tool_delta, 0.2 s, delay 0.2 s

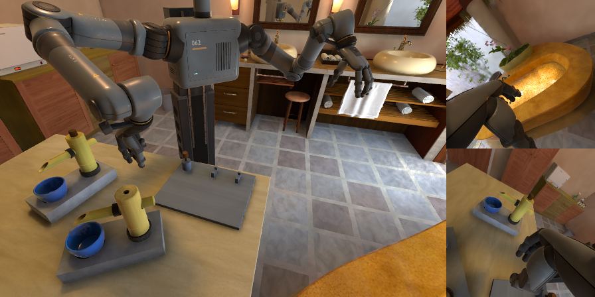R -242 379 471, 10 99 -10, -74 14 66, 33, tips 17 22 123, 26 72 124, 6 71 124, -13 40 66. L 442 265 750, 0 100 0, -50 0 87, 96, tips 17 13 122, 29 -106 123, 6 -107 125, -18 -107 121. Base. Camera 553, 1 58 81, 100 -1 0

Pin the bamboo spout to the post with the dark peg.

R404513515491496467499t500500500i500500500m500500500r500501499 L500500500 B500500500
